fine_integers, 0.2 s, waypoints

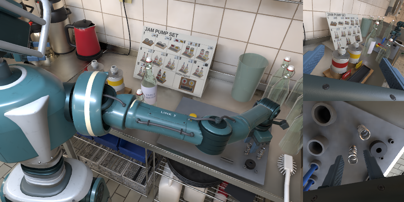R 179 -755 66, 0 0 -100, -98 -22 0, 40. L 498 167 274, 24 -97 -10, -97 -24 -1, 110. Base. Camera -400 -401 819, 73 6 -68, 7 -100 0
17936,-75520,6643,-24546,19604,-53,3981,49823,16736,27359,14598,-11609,13356,11000,0,0,0

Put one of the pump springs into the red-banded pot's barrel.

17979,-75509,6517,-24541,19598,-94,3981,49826,16752,27317,14597,-11605,13355,11000,2,-2,0
